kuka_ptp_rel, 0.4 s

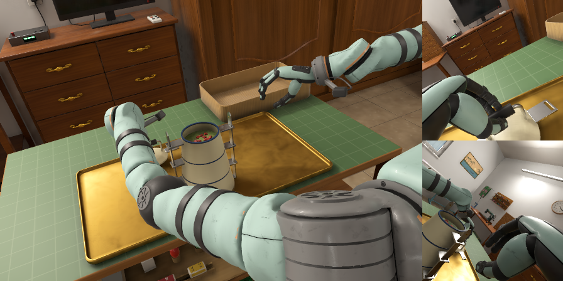R joints 86 64 -69 125 39 -43 86, 516 -20 228, 35 46 -82, 63 53 57, 24, tips 13 21 105, 18 57 105, 3 58 105. L joints 70 32 -18 44 67 -62 32, 760 236 80, 10 -33 -94, -99 -8 -8, 12, tips 13 -25 104, 18 -50 105, 3 -51 105. Torso joints 182. Camera -50 408 600, 75 -35 -56, -48 -87 -11

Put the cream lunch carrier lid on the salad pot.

L: PTP_REL {A1 2.60, A2 3.25, A3 1.77, A4 8.36, A5 4.84, A6 -12.36, A7 6.63}
L: GRIP(0.0)
L: SET_middle({middle_x -0.1, middle_y 1.0, middle_z -0.3})
